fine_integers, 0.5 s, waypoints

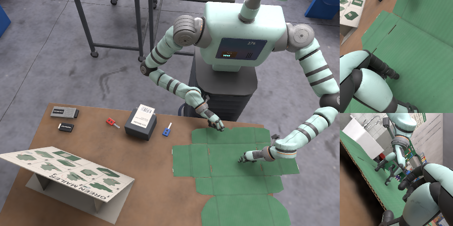R 338 -54 35, 45 37 -81, 63 52 58, 25, tips 14 13 90, 13 66 91, 5 36 62. L 480 75 15, 0 0 -100, -4 100 0, 35, tips 12 -6 105, 11 -70 108, 5 -38 53. Base. Camera 849 -314 1023, -52 2 -86, -3 100 4
33753,-5396,3513,11748,25072,8039,2523,1377,1325,9047,1332,6566,9118,525,3650,6200,47953,7527,1515,-625,31364,-12,3526,1159,-590,10546,1139,-6989,10783,520,-3763,5291,0,0,0

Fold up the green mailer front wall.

34813,-5112,4787,11232,25599,7946,2204,1263,1675,8920,1319,6639,9146,524,3649,6193,47844,7709,314,-592,31447,-10,3431,1292,-711,10572,1256,-7292,10695,519,-3768,5286,5,8,1
